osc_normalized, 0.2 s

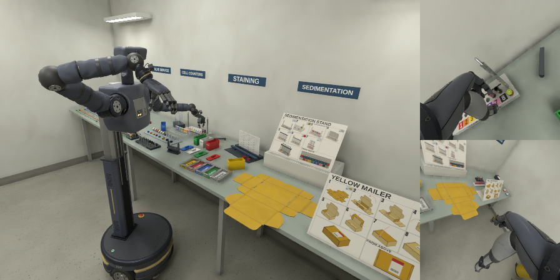R 424 -329 533, 0 0 -100, 100 0 0, 96, tips 15 -12 123, 21 106 124, 4 106 125, -13 107 122, -28 104 102. L 278 786 105, 1 0 -100, -51 -86 -1, 14, tips 16 -26 124, 15 -67 126, 6 -44 74, -10 -40 66, -21 -39 60. Base. Camera 870 -1243 777, -23 91 -36, 97 25 2

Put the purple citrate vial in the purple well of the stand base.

[0.000, 0.000, 0.000, 0.000, 0.000, 0.000, -1.00, 0.000, 0.000, 0.000, 0.000, 0.000, 0.000, 0.000, 0.000, 0.000, 0.000, 0.000, 0.000, 0.000, 0.000, 0.000, 0.049, -0.250, 0.125, 0.006, 0.005, -0.123, 0.71, 0.000, 0.000, 0.000, 0.000, 0.000, 0.000, 0.000, 0.000, 0.000, 0.000, 0.000, 0.000, 0.000, 0.000, 0.000, 0.000, 0.000, 0.000]
